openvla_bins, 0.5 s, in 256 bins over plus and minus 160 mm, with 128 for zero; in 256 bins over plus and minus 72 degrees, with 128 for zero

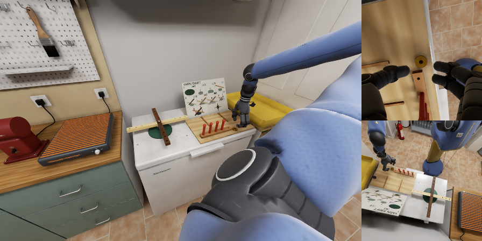R 403 19 862, 1 81 58, 11 58 -81, 47, tips 0 -37 160, 15 33 161, -15 33 160. Base. Head -49 35. Camera 589, 0 -82 -58

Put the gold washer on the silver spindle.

130 139 136 128 128 129 66 128 132 126 128 127 128 128 127 128 128 128 128 128 128
